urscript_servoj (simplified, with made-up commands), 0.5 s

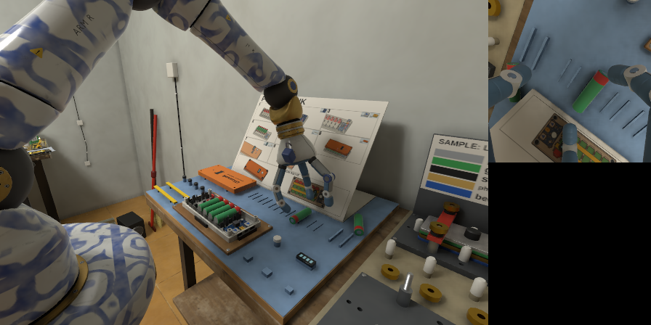R joints -28 38 -27 96 -7 48 -89, 563 -15 924, 7 -36 -93, -17 91 -37, 86, tips 0 -51 146, 44 26 146, -44 26 146. Torso joints 531. Base. Camera 197 -349 1184, 48 81 -33, 86 -51 -1
servoj([-0.4927, 0.6644, -0.4665, 1.6762, -0.1306, 0.8321, -1.5451])
rq_move(101)
set_thumb([0.000, -0.051, 0.146])
set_index([0.044, 0.026, 0.146])
set_middle([-0.044, 0.026, 0.146])
set_torso([0.531])
set_base([0.000, 0.000, 0.0000])

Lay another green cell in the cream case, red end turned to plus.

servoj([-0.4857, 0.6776, -0.4624, 1.6709, -0.1289, 0.8222, -1.5456])
rq_move(100)
set_base([0.000, 0.000, 0.0002])
